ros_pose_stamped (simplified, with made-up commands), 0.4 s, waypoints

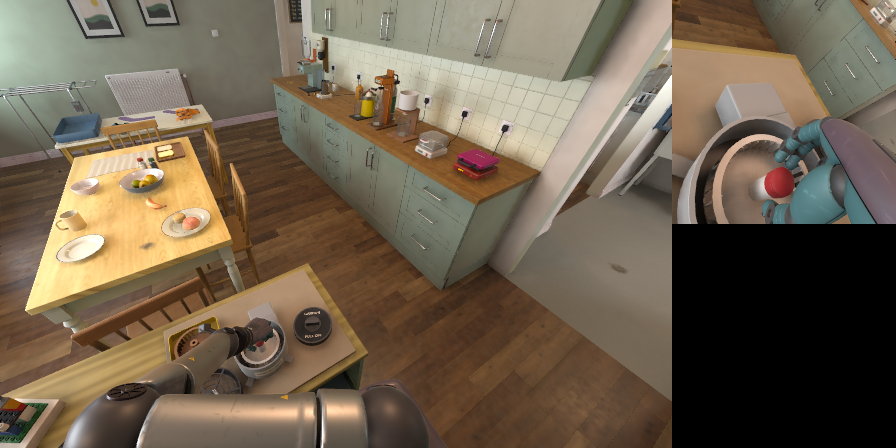R 512 130 883, 0 0 -100, 62 -78 0, 40, tips 15 19 124, 23 74 126, 6 75 125, -10 40 66, -21 39 59. Base. Camera 15 115 1764, 66 -38 -65, -49 -87 0
pose: {position: {x: 0.5119, y: 0.1295, z: 0.8832}, orientation: {x: -0.944, y: -0.331, z: 0.002, w: 0.002}}
gripper: {position: 0.0404}
thumb: {thumb_x: 0.0149, thumb_y: 0.0191, thumb_z: 0.1245}
index: {index_x: 0.0234, index_y: 0.0743, index_z: 0.1257}
middle: {middle_x: 0.0063, middle_y: 0.0747, middle_z: 0.1254}
ring: {ring_x: -0.0099, ring_y: 0.0403, ring_z: 0.0659}
little: {little_x: -0.0211, little_y: 0.0385, little_z: 0.0590}
base: {forward: 0.0000, left: 0.0000, turn_left: 0.000}

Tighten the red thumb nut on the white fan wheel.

pose: {position: {x: 0.5110, y: 0.1290, z: 0.8834}, orientation: {x: -0.683, y: -0.730, z: 0.003, w: 0.000}}
thumb: {thumb_x: 0.0149, thumb_y: 0.0194, thumb_z: 0.1244}
index: {index_x: 0.0234, index_y: 0.0742, index_z: 0.1257}
middle: {middle_x: 0.0063, middle_y: 0.0751, middle_z: 0.1254}
ring: {ring_x: -0.0099, ring_y: 0.0404, ring_z: 0.0654}
little: {little_x: -0.0209, little_y: 0.0386, little_z: 0.0591}
base: {forward: 0.0000, left: -0.0001, turn_left: 0.000}
